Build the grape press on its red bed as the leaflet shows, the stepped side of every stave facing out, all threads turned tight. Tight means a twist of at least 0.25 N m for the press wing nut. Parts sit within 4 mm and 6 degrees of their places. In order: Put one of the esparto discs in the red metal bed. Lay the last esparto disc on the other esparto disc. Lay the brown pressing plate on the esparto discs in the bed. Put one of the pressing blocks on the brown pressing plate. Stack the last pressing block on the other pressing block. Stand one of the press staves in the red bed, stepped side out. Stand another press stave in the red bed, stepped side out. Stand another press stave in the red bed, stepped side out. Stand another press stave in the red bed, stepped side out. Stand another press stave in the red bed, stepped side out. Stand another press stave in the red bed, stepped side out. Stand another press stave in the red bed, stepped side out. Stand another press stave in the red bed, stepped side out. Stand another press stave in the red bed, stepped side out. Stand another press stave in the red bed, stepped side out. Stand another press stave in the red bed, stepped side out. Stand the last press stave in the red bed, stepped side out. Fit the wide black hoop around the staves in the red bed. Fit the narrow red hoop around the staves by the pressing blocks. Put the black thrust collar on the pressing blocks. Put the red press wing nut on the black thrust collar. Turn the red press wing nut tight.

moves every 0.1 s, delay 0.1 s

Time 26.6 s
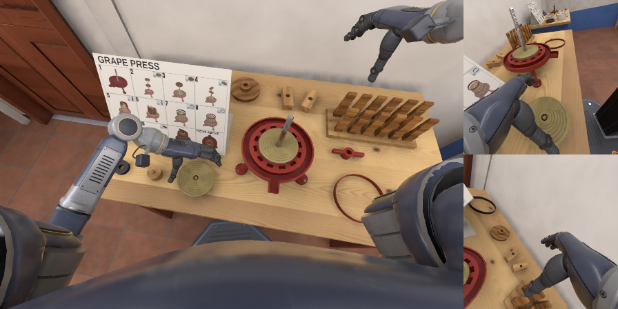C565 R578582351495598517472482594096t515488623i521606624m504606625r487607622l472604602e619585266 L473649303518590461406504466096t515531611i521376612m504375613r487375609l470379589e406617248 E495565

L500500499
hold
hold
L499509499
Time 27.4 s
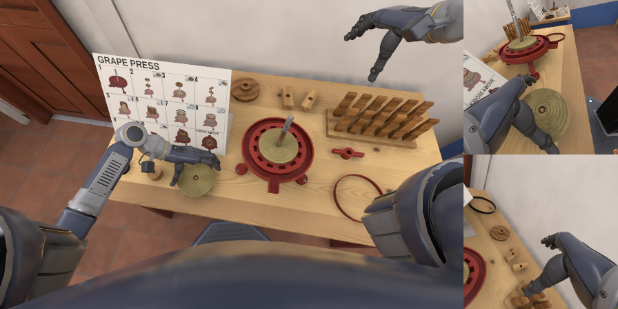C565 R577582350495598517472482594096t515488623i521606624m504606625r487607622l472604602e618585266 L473659303517590461406503466096t515531611i521376612m504375613r487375609l470379589e408618247 E495565

hold
hold
Lt500501499i500503503m500504503r500504503l501504504
Li500511509m500512509r500512509l501511510
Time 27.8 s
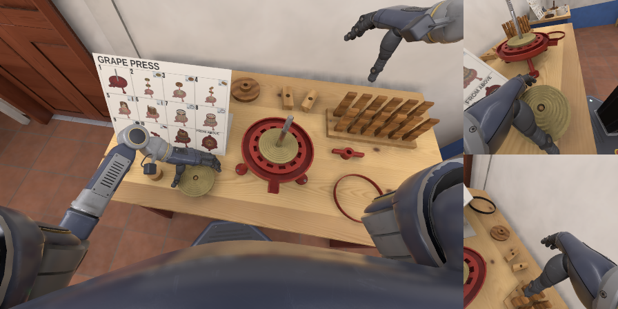C565 R578582351495598517472482594096t515488623i521606624m504606625r487607622l472604602e618585266 L473661303517590461406503466096t515531611i521376612m504375613r487375609l471380589e409619246 E495565

Li500512509r500512508l501511509
Li500508505m500508506l501505504
Lt500497503i500500499m500496497r500501501
L499500499t500494504i500499498m500495496
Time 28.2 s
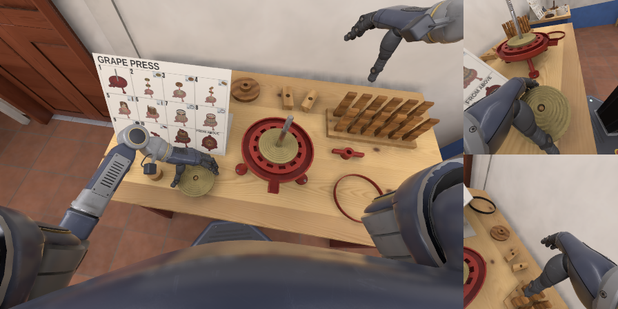C565 R577582351495598517472482594096t515488623i521606624m504606625r487607622l472604602e618585266 L473661303517590461406503466096t515532610i521387620m504387622r487387618l472390598e409619246 E495565

Lm500496496
Lt500493504i500503502m500502501r500503502l500503502
Li499504502
Lt500496502i499507504m500504503r500504502l500503502
